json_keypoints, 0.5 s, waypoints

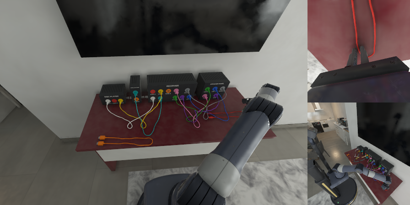R 471 -544 14, 0 -6 -100, 100 3 0, 12. Base. Head -6 46. Camera 22 143 676, 69 -7 -72, -10 -100 0
{"arm": {"points": [470.7, -536.0, 133.7, 454.9, -544.1, 14.0, 487.4, -543.3, 14.0]}, "base": [0.0, 0.0, 0.000], "head": [-0.100, 0.798]}

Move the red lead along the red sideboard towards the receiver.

{"arm": {"points": [470.0, -536.4, 130.1, 460.5, -543.5, 10.3, 480.9, -543.0, 10.4]}, "base": [-0.1, 0.0, 0.000]}
